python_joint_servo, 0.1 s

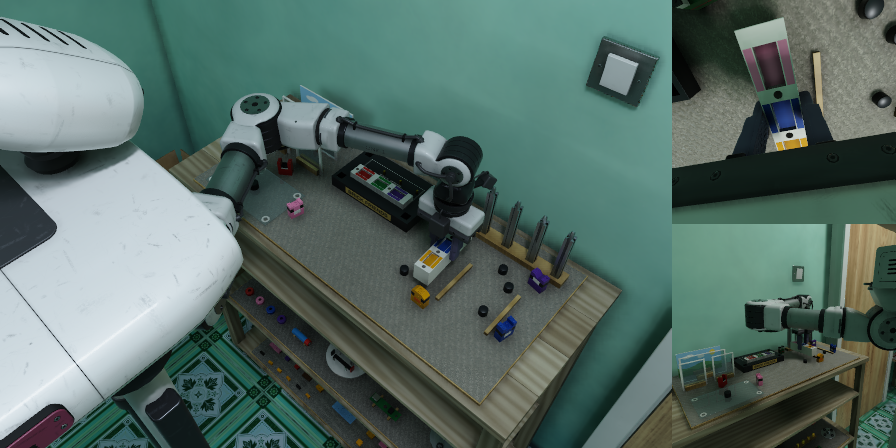R joints -37 91 88 109 -92 -91 -74, 696 -141 65, 0 0 -100, 4 -100 0, 33. Torso joints 607. Base. Camera 65 -507 946, 45 48 -75, 70 -72 -4
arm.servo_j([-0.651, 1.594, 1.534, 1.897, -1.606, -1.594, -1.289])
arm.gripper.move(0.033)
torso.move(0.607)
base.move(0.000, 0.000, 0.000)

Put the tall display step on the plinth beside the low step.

arm.servo_j([-0.714, 1.657, 1.485, 1.862, -1.679, -1.623, -1.440])
arm.gripper.move(0.000)
torso.move(0.604)
